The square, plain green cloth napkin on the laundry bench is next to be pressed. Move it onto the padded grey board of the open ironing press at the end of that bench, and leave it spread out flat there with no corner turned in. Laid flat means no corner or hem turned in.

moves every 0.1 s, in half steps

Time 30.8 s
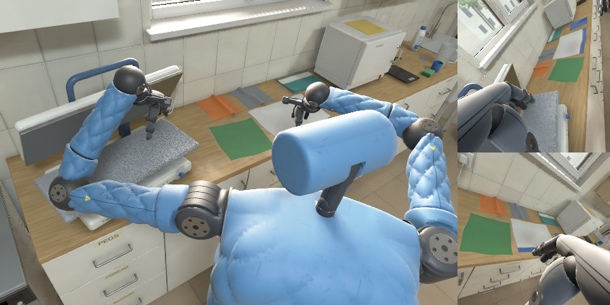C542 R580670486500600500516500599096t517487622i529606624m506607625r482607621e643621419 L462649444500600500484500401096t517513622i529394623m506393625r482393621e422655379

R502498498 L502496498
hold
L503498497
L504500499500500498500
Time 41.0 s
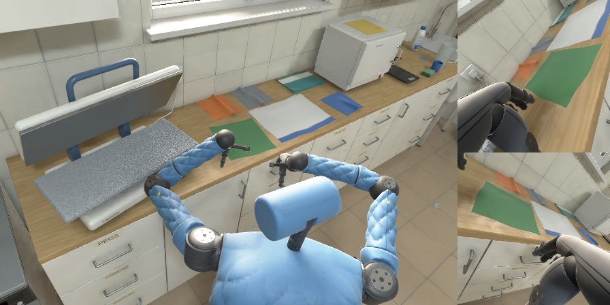C542 R580739494498600509505491599096t517487622i529606623m506607625r482607621e653693434 L517731507494599510504511401096t517513622i529394623m506393625r482393621e459724447

R507514550524476505500 L521512510
R507514550524476505500 L521514510502496500500
R507514552524476505500 L521514510502494500500
R506514554526476505500 L519514510500494500500
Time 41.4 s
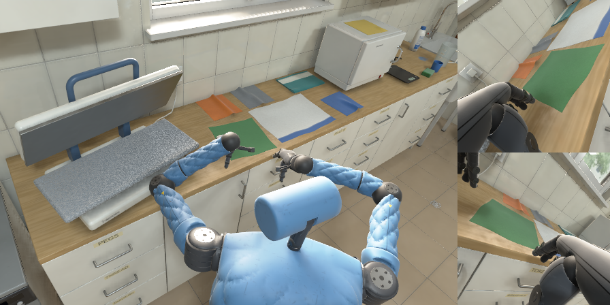C542 R581743506491596526488473596096t517487622i529606623m506607625r482607621e658699434 L521735509494599511508512401096t517513622i529394623m506393625r482393621e462726449

R508516554524476505500 L519514510500494500500
R507516552524476505500 L519514510502496502500
R508514554524476505500 L521514512502496502500
R507516560524476505500 L523514511502494500500
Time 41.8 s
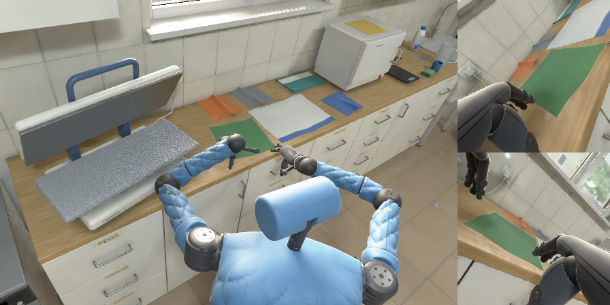C542 R582747519482590540471457586096t517487622i529606623m506607625r482607621e662707433 L526738512493599512511512401096t517513622i529394623m506393625r482393621e467727451

R507518568524476505500 L523516513502494500500
R506520574524476505500 L524518515502496500500
R506518574524478505500 L526518515502496500500
R507516570522480505500 L524516515502496500500
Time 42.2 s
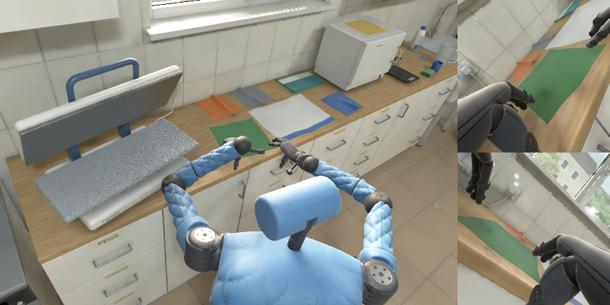C542 R583751536472582550459443571096t517487622i529606623m506607625r482607621e657714435 L531743516493599512515513402096t517513622i529394623m506393625r482393621e472729453

R508514562517482504500 L521514512500496500500
R505508550515486503500 L516512509500496500500
R502498528511492502500 L511504504
L504500499
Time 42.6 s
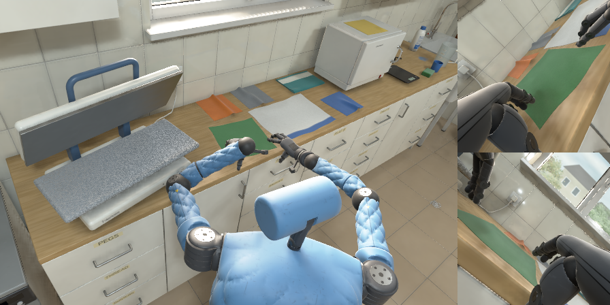C542 R584753546466577554453436561096t517487622i529606623m506607625r482607621e647714439 L534745518493599512517513402096t517513622i529394623m506393625r482393621e476730455

hold
hold
hold
hold
R501498494 L500496498
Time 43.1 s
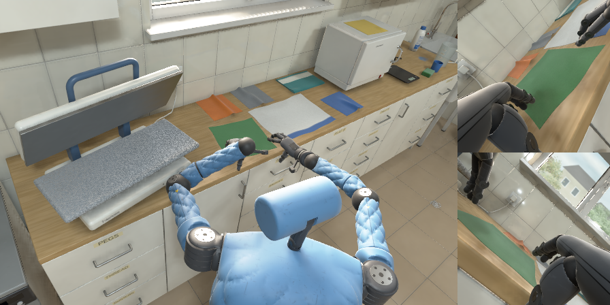C542 R584753546466577554454436561096t517487622i529606623m506607625r482607621e646714439 L534745518493599512517513402096t517513622i529394623m506393625r482393621e476730455

R502496491 L498496498
hold
hold
R499498494
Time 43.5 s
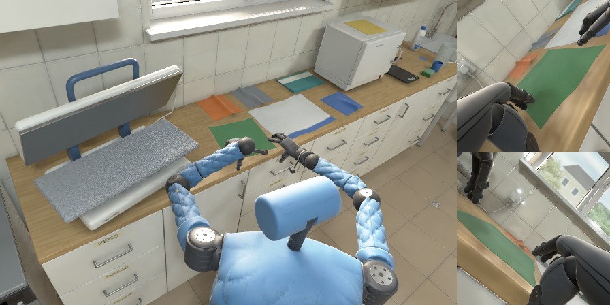C542 R584753545466577554454436561096t517487622i529606623m506607625r482607621e647714439 L534745518493599512517513402096t517513622i529394623m506393625r482393621e476730455

hold
Le500492502
Le492472502
Le486458501
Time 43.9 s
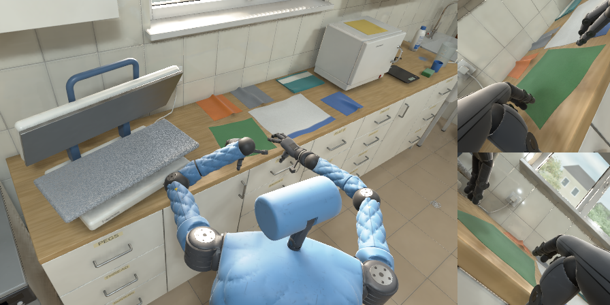C542 R584753545466577554454436561096t517487622i529606623m506607625r482607621e647714439 L534745518493599512517513402096t517513622i529394623m506393625r482393621e475727455

L500496498e486454501
Le486452501
Le490452500
L502496498e494454499
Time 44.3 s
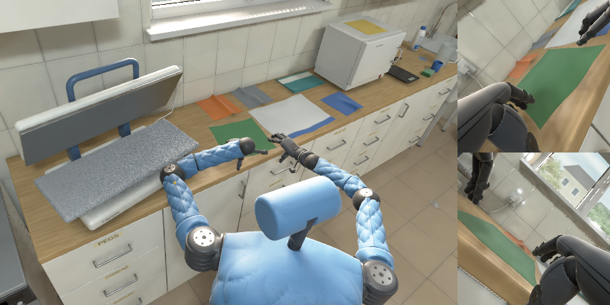C542 R584753545466577554454436561096t517487622i529606623m506607625r482607621e647714439 L534745519493599512517513402096t517513622i529394623m506393625r482393621e471717455

Le496452499
Le498452498
Le502454498
Le502468498
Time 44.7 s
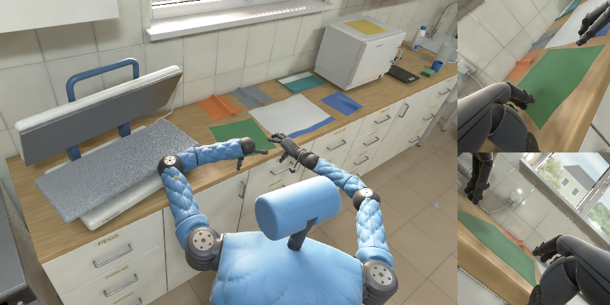C542 R584753545466577554454436561096t517487622i529606623m506607625r482607621e647714439 L534745519493599512517513402096t517513622i529394623m506393625r482393621e470706454

hold
L500498498
hold
hold
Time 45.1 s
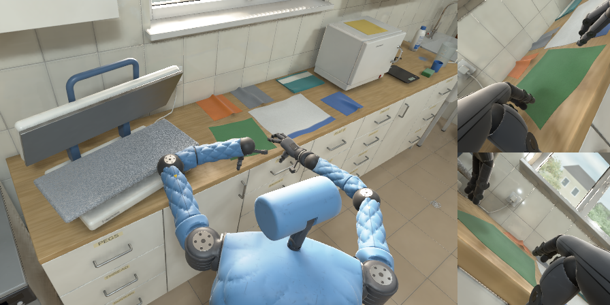C542 R584753545466577554454436561096t517487622i529606623m506607625r482607621e647714439 L534745519493599512517513402096t517513622i529394623m506393625r482393621e470704453

R500516498 L500516500
R498536502 L498536502
R497544503 L497542505
R498536500 L498536502
